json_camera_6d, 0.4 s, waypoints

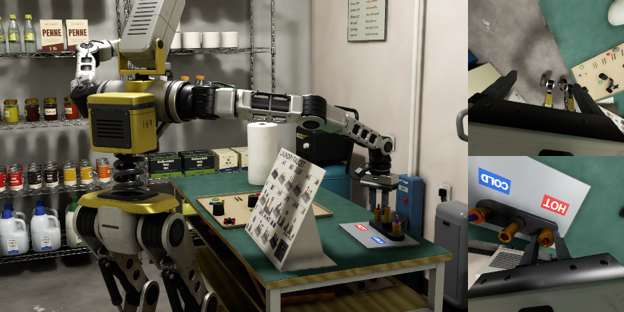R 463 171 1771, 2 98 19, -70 -13 71, 29. L -309 -252 2220, 2 98 19, 91 6 -41, 110. Base. Camera 581, -2 -98 -19
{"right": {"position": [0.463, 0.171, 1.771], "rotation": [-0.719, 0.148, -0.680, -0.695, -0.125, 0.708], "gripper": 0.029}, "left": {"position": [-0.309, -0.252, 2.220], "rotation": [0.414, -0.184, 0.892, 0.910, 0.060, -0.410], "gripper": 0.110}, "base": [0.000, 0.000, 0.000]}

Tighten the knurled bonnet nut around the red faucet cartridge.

{"right": {"position": [0.463, 0.174, 1.771], "rotation": [-0.713, 0.149, -0.686, -0.701, -0.124, 0.702], "gripper": 0.042}, "left": {"position": [-0.308, -0.252, 2.220], "rotation": [0.414, -0.183, 0.892, 0.910, 0.061, -0.410], "gripper": 0.110}, "base": [0.000, 0.000, 0.000]}
